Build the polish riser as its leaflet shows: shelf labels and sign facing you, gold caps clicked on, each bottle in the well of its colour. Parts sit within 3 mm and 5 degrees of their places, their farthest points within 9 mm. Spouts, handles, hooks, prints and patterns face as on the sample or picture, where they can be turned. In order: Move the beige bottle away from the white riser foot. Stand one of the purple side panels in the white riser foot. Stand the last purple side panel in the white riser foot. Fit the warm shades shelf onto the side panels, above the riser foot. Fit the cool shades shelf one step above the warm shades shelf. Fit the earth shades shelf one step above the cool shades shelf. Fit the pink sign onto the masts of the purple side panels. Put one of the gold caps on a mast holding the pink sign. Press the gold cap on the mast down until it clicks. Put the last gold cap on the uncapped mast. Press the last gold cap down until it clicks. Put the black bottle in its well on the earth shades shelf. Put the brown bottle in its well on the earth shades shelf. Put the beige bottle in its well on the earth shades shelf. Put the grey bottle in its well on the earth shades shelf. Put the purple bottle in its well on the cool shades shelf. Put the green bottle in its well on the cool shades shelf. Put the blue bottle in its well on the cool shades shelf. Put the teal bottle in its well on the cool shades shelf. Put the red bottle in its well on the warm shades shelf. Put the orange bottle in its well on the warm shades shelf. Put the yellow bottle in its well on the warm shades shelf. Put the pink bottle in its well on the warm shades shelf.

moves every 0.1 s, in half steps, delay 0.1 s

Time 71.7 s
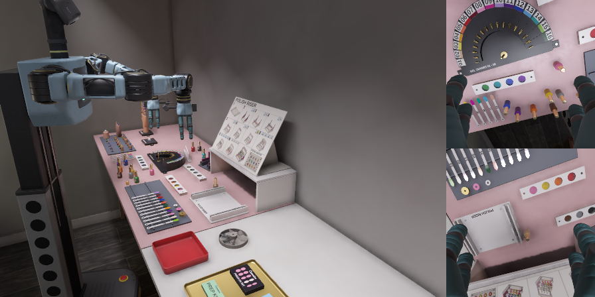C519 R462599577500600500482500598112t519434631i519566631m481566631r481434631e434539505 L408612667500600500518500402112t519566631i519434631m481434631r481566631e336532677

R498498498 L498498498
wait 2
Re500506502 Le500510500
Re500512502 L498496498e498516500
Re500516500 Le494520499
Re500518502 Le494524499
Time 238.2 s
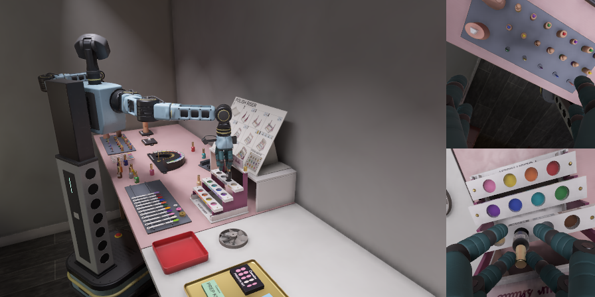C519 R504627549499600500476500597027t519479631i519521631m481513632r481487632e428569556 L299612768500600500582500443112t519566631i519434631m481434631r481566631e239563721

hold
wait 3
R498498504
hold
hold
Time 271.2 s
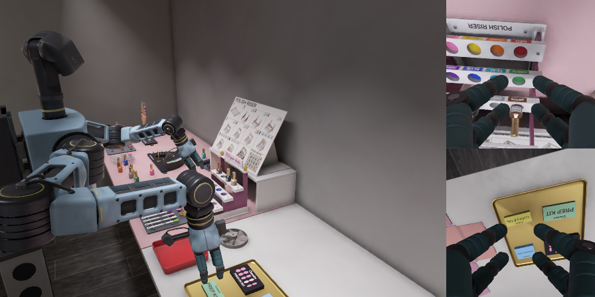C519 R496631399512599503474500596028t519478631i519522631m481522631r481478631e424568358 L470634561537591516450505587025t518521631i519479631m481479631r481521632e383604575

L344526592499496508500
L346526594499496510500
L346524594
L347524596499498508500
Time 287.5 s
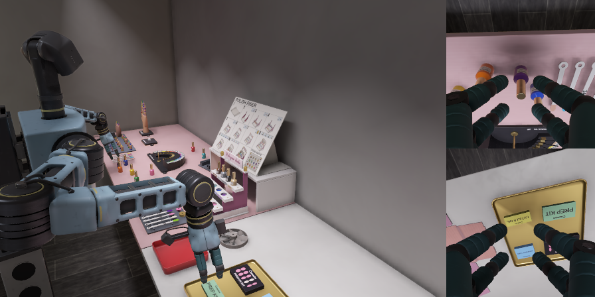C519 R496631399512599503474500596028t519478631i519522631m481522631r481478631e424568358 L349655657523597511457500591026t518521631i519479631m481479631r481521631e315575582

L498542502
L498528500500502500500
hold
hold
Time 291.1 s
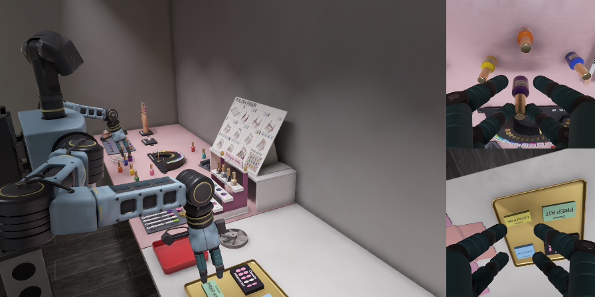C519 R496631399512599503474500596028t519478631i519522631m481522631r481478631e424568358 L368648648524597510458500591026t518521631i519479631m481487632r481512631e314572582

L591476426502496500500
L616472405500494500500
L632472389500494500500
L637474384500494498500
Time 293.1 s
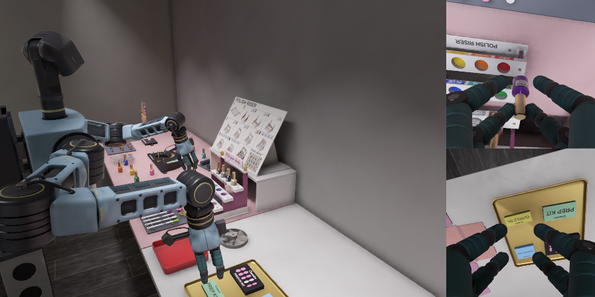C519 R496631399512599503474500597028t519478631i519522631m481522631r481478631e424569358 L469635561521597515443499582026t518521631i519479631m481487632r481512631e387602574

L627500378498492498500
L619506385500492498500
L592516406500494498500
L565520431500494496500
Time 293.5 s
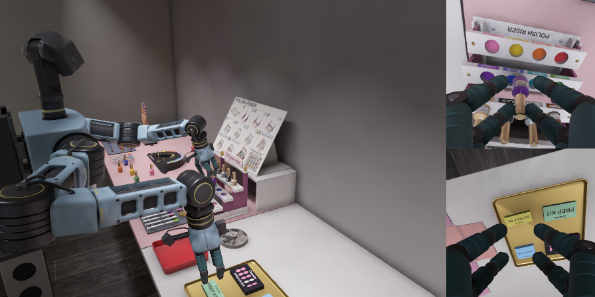C519 R496632399512599503474500597028t519478631i519522631m481522631r481478631e424569358 L491634541519597516439499579026t518521631i519479631m481487632r481512631e408595554

L535516462
hold
hold
hold
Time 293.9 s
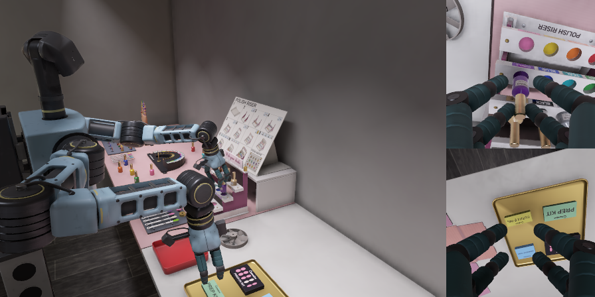C519 R496632398512599503474500597028t519478631i519522631m481522631r481478631e424569358 L499637532520597517437499577026t518521631i519479631m481487632r481512631e414590541

hold
hold
hold
L496500502
L494500503
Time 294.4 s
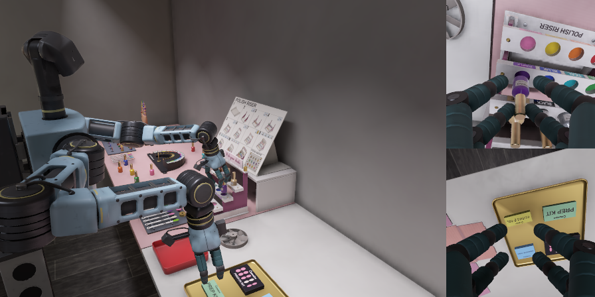C519 R496631399512599503474500596028t519478631i519522631m481522631r481478631e424569358 L499637532520597517437500577026t518521631i519479631m481487632r481512631e414591541

hold
hold
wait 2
L496504502500498500500
L496510502
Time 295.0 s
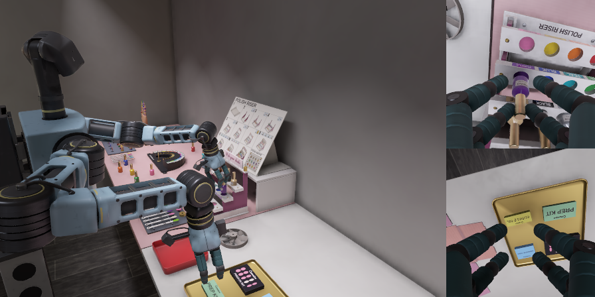C519 R496631399512599503474500596028t519478631i519522631m481522631r481478631e424569358 L499637532520597516437500577026t518521631i519479631m481487632r481512631e414591542

L496514502
L498516502
L498518502
L498520502
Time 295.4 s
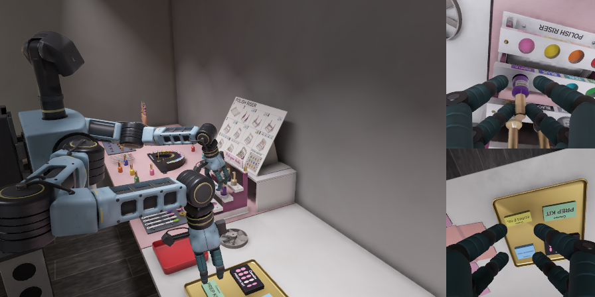C519 R496631399512599503474500596028t519478631i519522631m481522631r481478631e424569358 L499639532520597517436500577026t518521631i519479631m481487632r481512631e414592542

hold
L496508500
hold
hold
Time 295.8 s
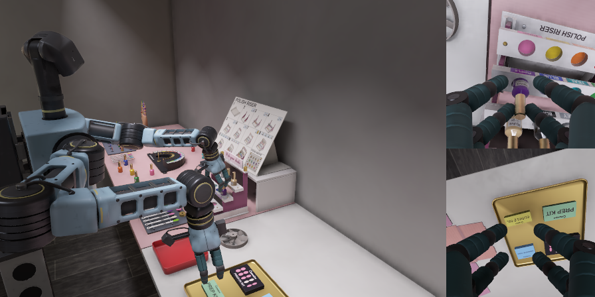C519 R496631399512599503474500596028t519478631i519522631m481522631r481478631e424569358 L499642532520597517436500577026t518521631i519479631m481487632r481512631e413593541

hold
Lm500502500r500499500
Lm500501500
Lt500501500i500499500m500499500r500501500
Lt500502500i500498500m500498500r500502500
Lt500499500i500501500
Lt500499500i500501500
Li500501500m500495500r500505500
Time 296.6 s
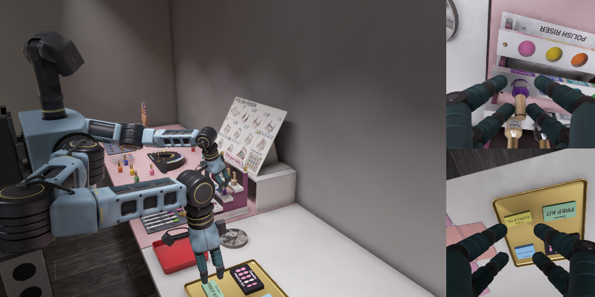C519 R496631399512599503474500596028t519478631i519522631m481522631r481478631e424569358 L499642532520597517436500577027t518521631i519478631m481485632r481515632e413593541

Lm500494499r500506499
L496488502
L496470502
L487458508500502500500m500499500r500501500
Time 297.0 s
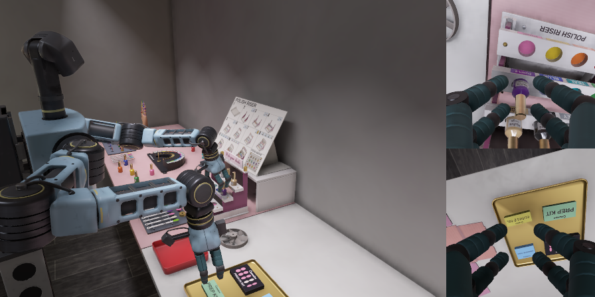C519 R496631399512599503474500596028t519478631i519522631m481522631r481478631e424569358 L499642532520597517436500577025t518521631i519479631m481480631r481520631e413593541

L467460522500508500500
L436472547500514500500
L400488575500518500500
L372504595500518500500
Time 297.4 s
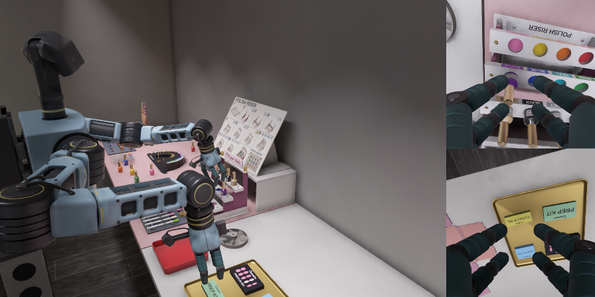C519 R496632398512599503474500596028t519478631i519522631m481522631r481478631e424569358 L493636536521596516440500580025t518521631i519479631m481479631r481521631e411593548

L354514605500518500500
L348520609500516502500
L346522608500516504500
L346522608500516504500
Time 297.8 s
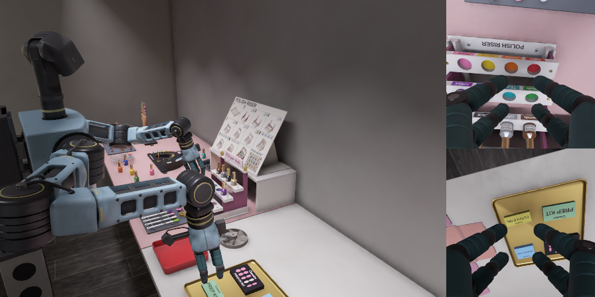C519 R496631399512599503474500596028t519478631i519522631m481522631r481478631e424569358 L471638553524596514448501585025t518521631i519479631m481479631r481521631e392602570

L346524608500516502500
L344524608500516502500
L344524606502516502500
L344522604502516502500
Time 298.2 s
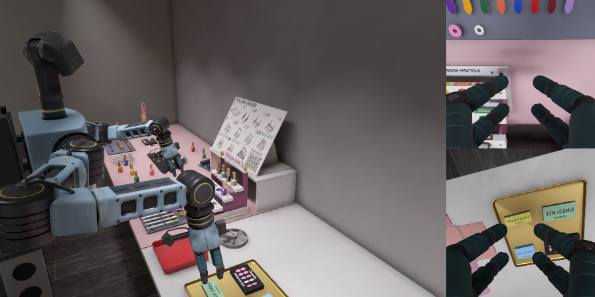C519 R496631399512599503474500596028t519478631i519522631m481522631r481478631e424569358 L447642570524596511456501590025t518521631i519479631m481479631r481521631e365604583

L344522604500514502500
L345522602500514502500
L345522600500514502500
L349522597502514502500
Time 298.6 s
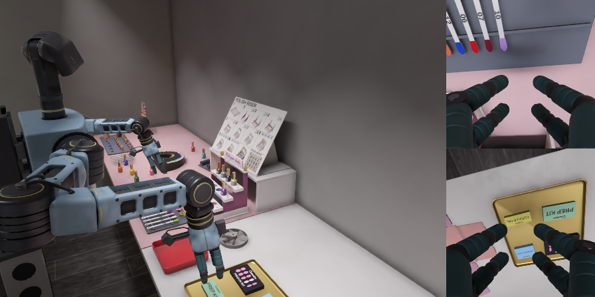C519 R496631399512599503474500596028t519478631i519522631m481522631r481478631e424569358 L423646587525596509463501593025t518521631i519479631m481479631r481521631e336595587

L354522593500514502500
L360524588500514502500
L369528581500512502500
L389528567502510500500
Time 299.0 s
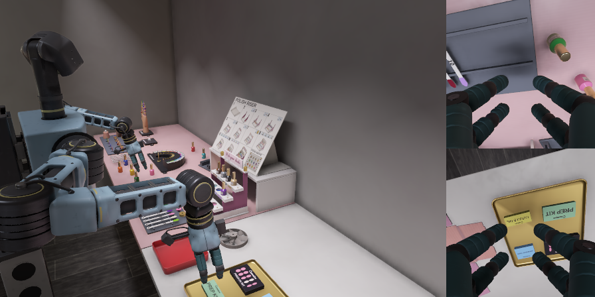C519 R496631399512599503474500596028t519478631i519522631m481522631r481478631e424569358 L399650602525597507471501596025t518521631i519479631m481479631r481521631e316575583

L415524550
L444518532502504500500
hold
hold
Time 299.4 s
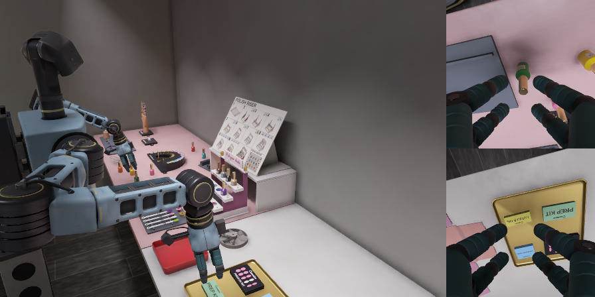C519 R496631399512599503474500596028t519478631i519522631m481522631r481478631e424569358 L386654610526596506475500597025t518521631i519479631m481479631r481521631e311565579

L496502502
hold
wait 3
L500498498
L502500496
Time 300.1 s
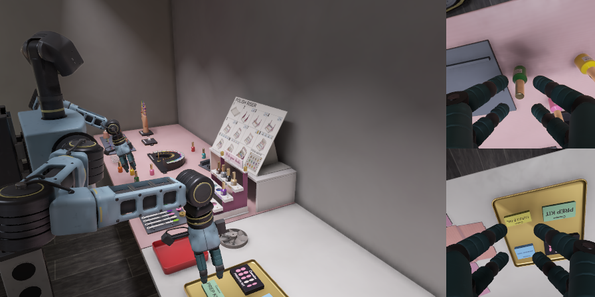C519 R496631399512599503474500596028t519478631i519522631m481522631r481478631e424569358 L385654610525597507475500597025t518521631i519479631m481479631r481521631e311564578

hold
hold
hold
hold
L500514498500490500500
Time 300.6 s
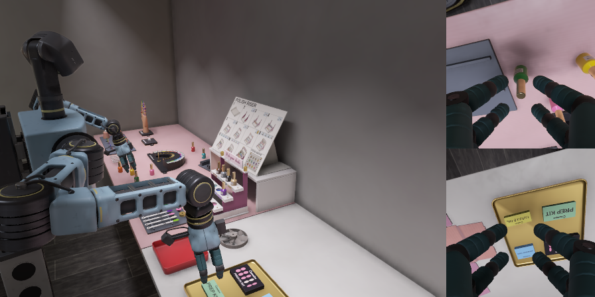C519 R496631399512599503474500596028t519478631i519522631m481522631r481478631e424569358 L386654610525597507475500597025t518521631i519479631m481479631r481521631e311564578

L500530496500480500500
L500544496500480500500
L500546498
L500532498500494500500
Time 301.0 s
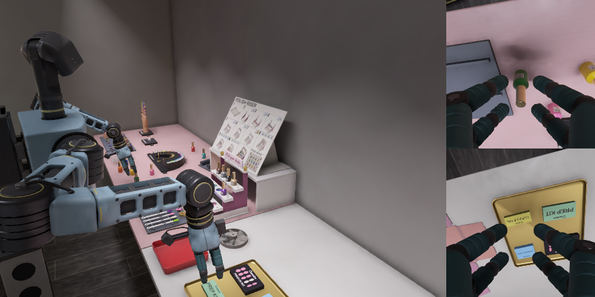C519 R496631399512599503474500596028t519478631i519522631m481522631r481478631e424569358 L386659610524597509467500594025t518521631i519479631m481479631r481521631e312566579

L500518498
hold
hold
hold
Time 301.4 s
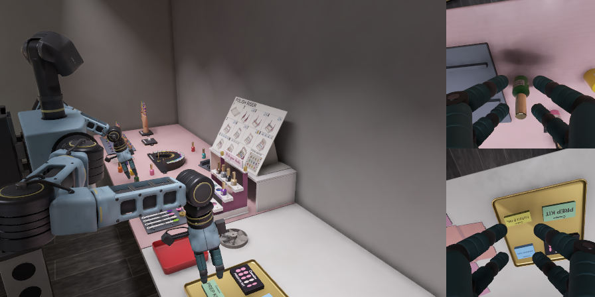C519 R496631399512599503474500596028t519478631i519522631m481522631r481478631e424569358 L386662610524597509465500594025t518521631i519479631m481479631r481521631e313569580

Lm500504500r500497501
Lm500503501
Lm500503501
Lm500503500r500496500
Lm500504500r500495500
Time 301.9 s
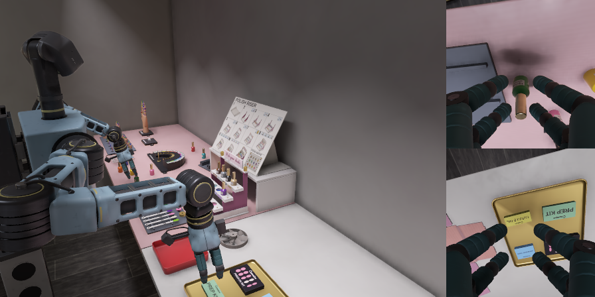C519 R496631399512599503474500596028t519478631i519522631m481522631r481478631e424569358 L386662610524597509465500594025t518521631i519479631m481482632r481518632e313569580

Lm500505500
Lm500505499r500495499
Lm500504499
Lm500505499r500495499
Lm500506499r500494498
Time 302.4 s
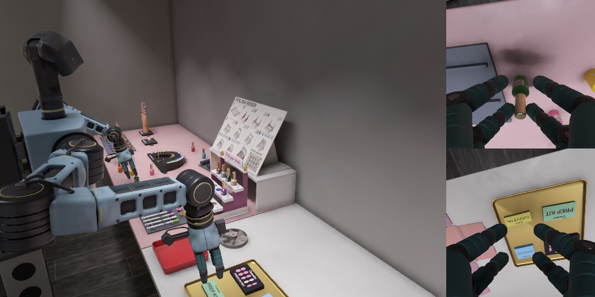C519 R496631399512599503474500596028t519478631i519522631m481522631r481478631e424569358 L386662610524597509465500594025t518521631i519479631m481486632r481514632e313569580

Lr500494498
Lm500507498r500493498
hold
hold
L502480496500502500500
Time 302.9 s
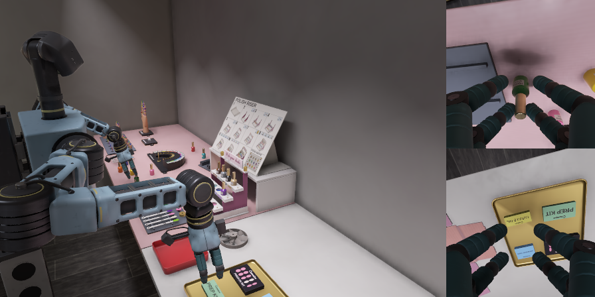C519 R496631399512599503474500596028t519478631i519522631m481522631r481478631e424569358 L386662610524597509465500594025t518521631i519479631m481487632r481513632e313569580

L511462491500504500500
L530446482500506500500
L554442470500508500500
L575446463500510500500
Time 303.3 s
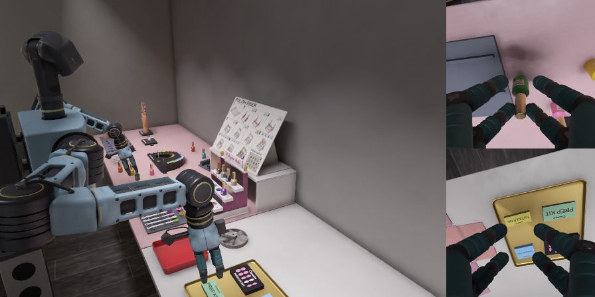C519 R496631399512599503474500596028t519478631i519522631m481522631r481478631e424569358 L389657608524597509467500594025t518521631i519479631m481487632r481513632e312567580

L585454460500510500500
L575466465
L558476473500504498500
L532486484
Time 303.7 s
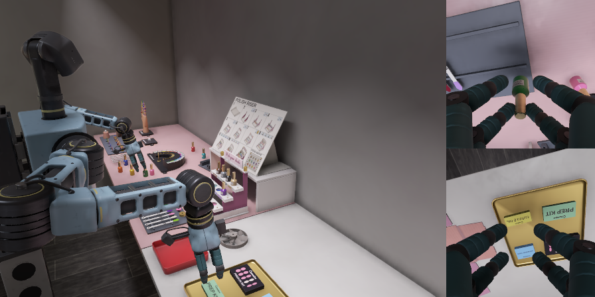C519 R496631399512599503474500596028t519478631i519522631m481522631r481478631e424569358 L402650602524597507472500596025t518521631i519479631m481487632r481513632e316574582

L515492492
hold
hold
hold
L530494485500504500500
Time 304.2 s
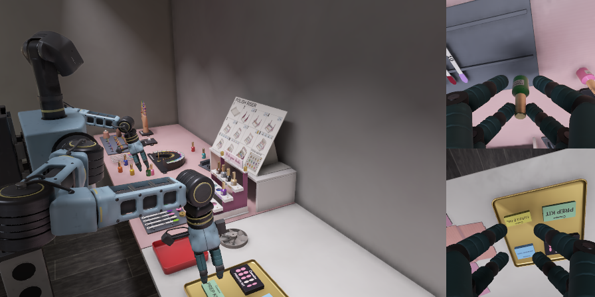C519 R496631399512599503474500596028t519478631i519522631m481522631r481478631e424569358 L405648601525597507472500596025t518521631i519479631m481487632r481513632e318578583

L564488469500506500500
L607480450500508500500e586588522
L634474438500510500500
L654468430500512500500
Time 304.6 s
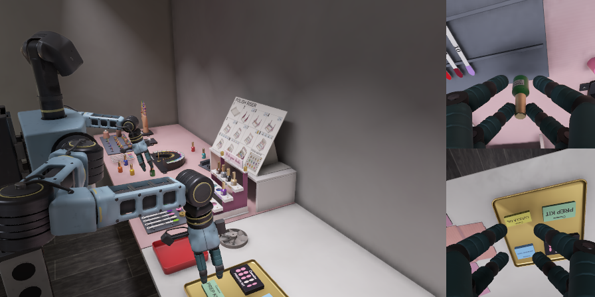C519 R496631399512599503474500596028t519478631i519522631m481522631r481478631e424569358 L413647597525597506475500597025t518521631i519479631m481487632r481513632e324585585

L660466425500512500500
L662464423500512498500
L662466423502512498500
L662466423502514498500
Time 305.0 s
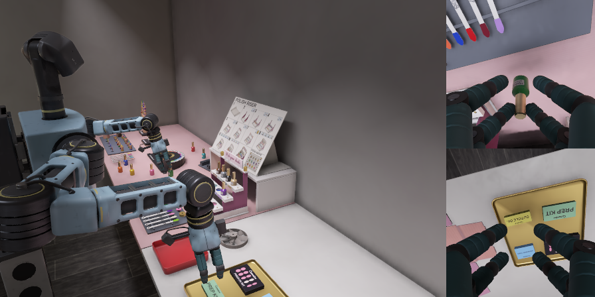C519 R496631399512599503474500596028t519478631i519522631m481522631r481478631e424569358 L438642586525597504481501598025t518521631i519479631m481487632r481513632e349599587

L660468423502514498500
L656474424500514498500
L648480427500514498500
L620492440500512498500
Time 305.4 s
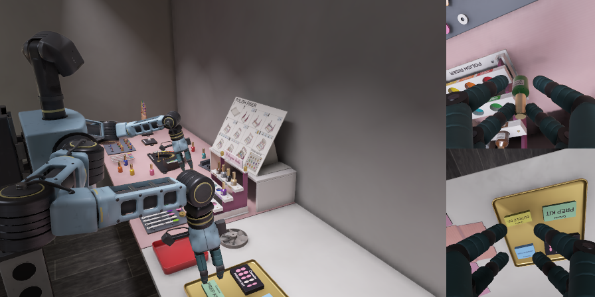C519 R496631399512599503474500597028t519478631i519522631m481522631r481478631e424569358 L465637573525597503489500599025t518521631i519479631m481487632r481513632e377601580

L586502456500510496500
L549506476
L521504490500504496500
L504502500
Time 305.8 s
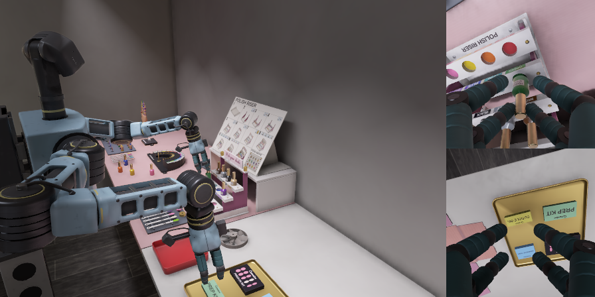C519 R496632398512599503474500596028t519478631i519522631m481522631r481478631e424569358 L481637565525597501495500600025t518521631i519479631m481487632r481513632e392598571

hold
hold
hold
hold
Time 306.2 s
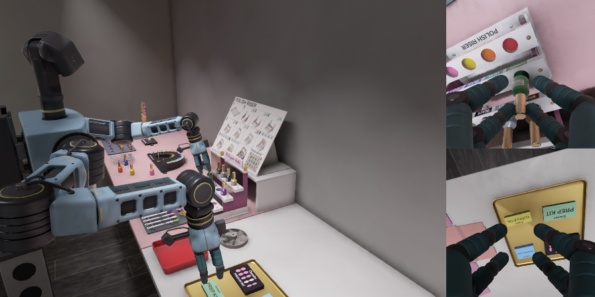C519 R496631399512599503474500596028t519478631i519522631m481522631r481478631e424569358 L482637565526597501496500600025t518521631i519479631m481487632r481513632e393597571

hold
L496498502
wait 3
L498504502500500502500
L498510502498500502500
L498516502
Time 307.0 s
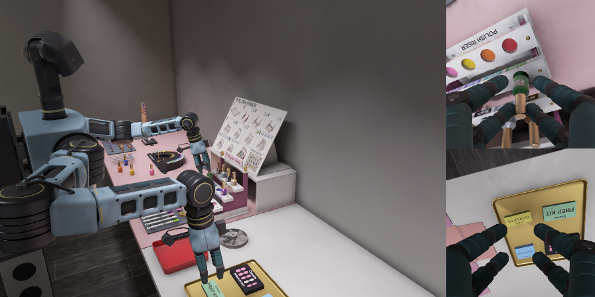C519 R496631399512599503474500596028t519478631i519522631m481522631r481478631e424569358 L482638565526597501496500600025t518521631i519479631m481487632r481513632e393598571

L498520502
L498520502
L498520502
hold
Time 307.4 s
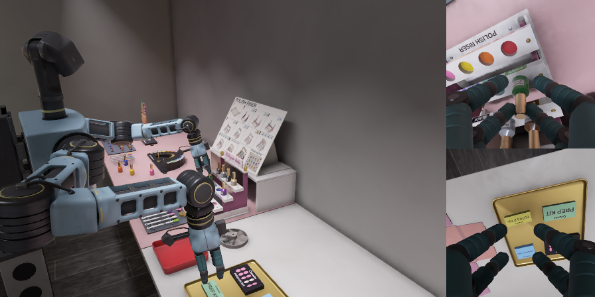C519 R496631399512599503474500596028t519478631i519522631m481522631r481478631e424569358 L482641565525597500495501600025t518521631i519479631m481487632r481513632e393598571

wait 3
Lm500501499r500499499
Lm500501500r500501500
Lt500502500i500498500m500498500r500502500
L498500500m500497500r500503500
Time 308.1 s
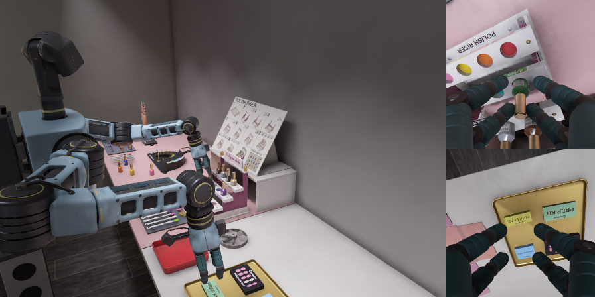C519 R496631399512599503474500596028t519478631i519522631m481522631r481478631e424569358 L482642565525597500496501600026t518521631i519479631m481486632r481514632e393599570

Lt500499500i500501500r500502500
Li500501500
Lt500499500m500493499r500506499
Lm500495499
L496490500r500504499
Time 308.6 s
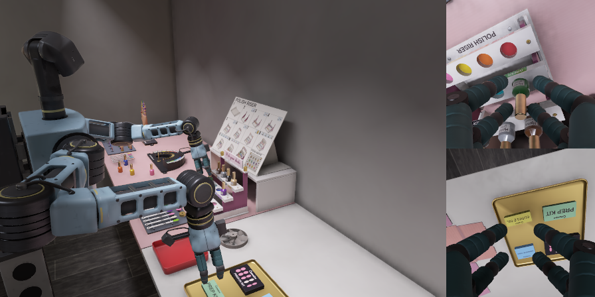C519 R496631399512599503474500596028t519478631i519522631m481522631r481478631e424569358 L482642565525597500496501600026t518521631i519479631m481483632r481517632e393599570

L496474502
L489464507500498500500
L476468515500494500500
L449480536500488500500
